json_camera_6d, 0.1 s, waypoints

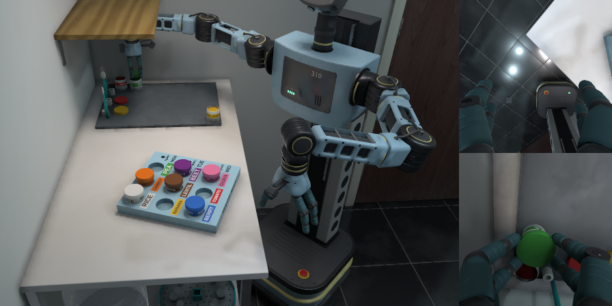R -395 -341 1790, -2 82 57, 24 56 -79, 40, tips 19 -27 130, 19 29 131, -19 28 131, -19 -26 131. L 145 144 1056, -2 81 58, -74 -40 54, 112, tips 19 66 131, 19 -66 131, -19 -66 131, -19 66 131. Base. Camera 1676, 2 -81 -58
{"right": {"position": [-0.395, -0.341, 1.790], "rotation": [0.971, -0.122, 0.206, 0.239, 0.561, -0.792], "gripper": 0.040, "thumb": [0.019, -0.027, 0.130], "index": [0.019, 0.029, 0.131], "middle": [-0.019, 0.028, 0.131], "ring": [-0.019, -0.026, 0.131]}, "left": {"position": [0.145, 0.144, 1.056], "rotation": [-0.669, 0.420, -0.613, -0.743, -0.401, 0.536], "gripper": 0.112, "thumb": [0.019, 0.066, 0.131], "index": [0.019, -0.066, 0.131], "middle": [-0.019, -0.066, 0.131], "ring": [-0.019, 0.066, 0.131]}, "base": [0.000, 0.000, 0.000]}

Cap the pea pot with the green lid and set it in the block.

{"right": {"position": [-0.400, -0.341, 1.789], "rotation": [0.971, -0.120, 0.208, 0.238, 0.570, -0.786], "gripper": 0.026, "thumb": [0.018, -0.020, 0.129], "index": [0.019, 0.015, 0.128], "middle": [-0.019, 0.014, 0.127], "ring": [-0.019, -0.013, 0.127]}, "left": {"position": [0.147, 0.144, 1.056], "rotation": [-0.669, 0.420, -0.613, -0.743, -0.402, 0.535], "gripper": 0.112, "thumb": [0.019, 0.066, 0.131], "index": [0.019, -0.066, 0.131], "middle": [-0.019, -0.066, 0.131], "ring": [-0.019, 0.066, 0.131]}, "base": [0.000, 0.000, 0.000]}
